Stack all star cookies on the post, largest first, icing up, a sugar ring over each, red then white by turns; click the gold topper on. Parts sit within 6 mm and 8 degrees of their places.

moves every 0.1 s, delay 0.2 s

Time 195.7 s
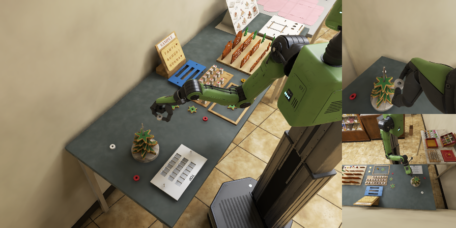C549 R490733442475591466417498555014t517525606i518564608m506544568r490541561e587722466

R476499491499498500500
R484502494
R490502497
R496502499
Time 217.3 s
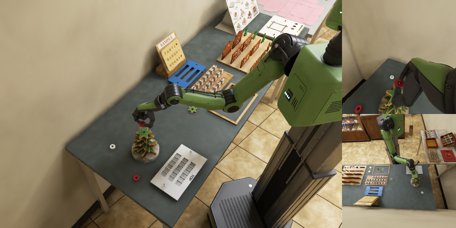C549 R473737435478590463414500551014t517525606i518564608m506544569r490541560e573718457

R500524500500499500500
R500518500
R500511500
R500507500
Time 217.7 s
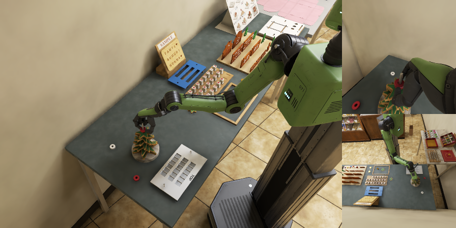C549 R473748435479591463413500550014t517525606i518564608m506544569r490541560e576719456

hold
hold
hold
R500499500i500499500
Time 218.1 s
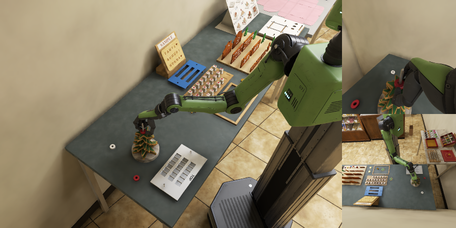C549 R473749435479590463413500550014t517525606i518564608m506544569r490541560e576719456

R500498500t501500500i500499500
R501494501500500502500t500498500i500502500
R502489503501499504500t500497500i500503500
R508486510502499506500t499496500i500504500
R514486518503500507500t499493501i499510500m500500501r500500501
R524493526505499508500t498492502i498512500m500500503r500499503
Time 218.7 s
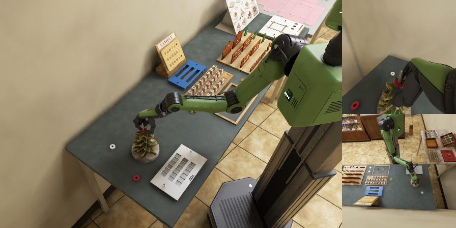C549 R473747436477590463413498550016t518524606i518566608m506544569r490541560e577720457

R533501530506498508500t499494501m500500504r500499504
R541508530506496508500m500500504r500499504
R544511530506494509500r500500503
R545512529507491509500
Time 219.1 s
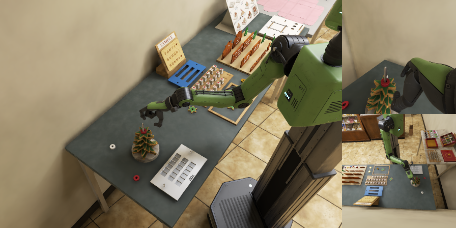C549 R482744446467589469413484548030t516515608i516578608m506544571r490540563e590722469

R544512528507488508500m500500501
R543513527507485506500
R540513525507484504500
R536511523505483502500
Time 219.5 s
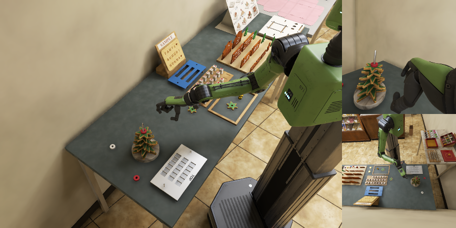C549 R501748459459587473411469534032t516515607i516579608m506544574r490540566e612717491

R533510521504482501500
R531510520503482500500
R529510519501482499500
R529509519498482499500
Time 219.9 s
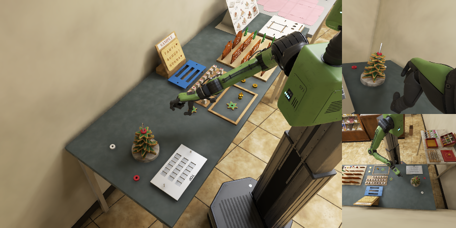C549 R517753469463588470407463507032t516515607i516579608m506544574r490540566e621699512

R529509520496483498500
R532510522495485497500
R537511525494487496500
R541512527495489495500
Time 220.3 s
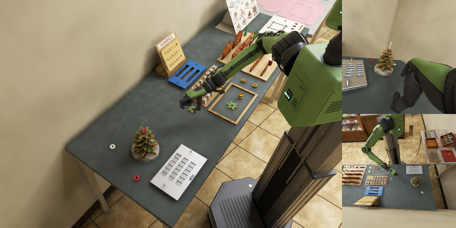C549 R530758478473588460408464483032t516515607i516579608m506544574r490540566e621684524

R543512528496492494500
R543513527498495493500
R544512527499497492500
R544512527500498491500
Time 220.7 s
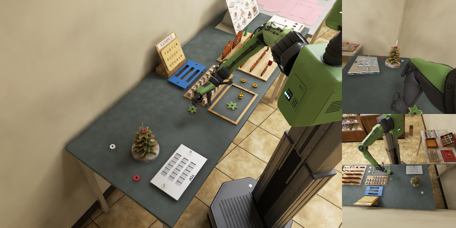C549 R547763489487586450409469471032t516515607i516579608m506544574r490540566e621676528

R544512527501500492500
R544513527502501492500
R544513526503503492500
R542512525504504492500
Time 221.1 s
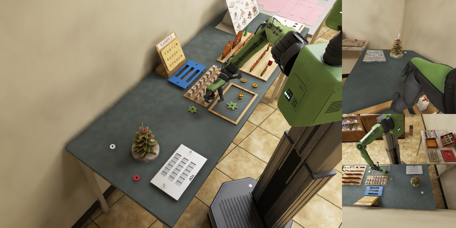C549 R567768501498586450407480468032t516515607i516579608m506544574r490540566e625671529

R539511524504504493500
R534510521504504494500
R528508517503504495500
R520505512503503496500
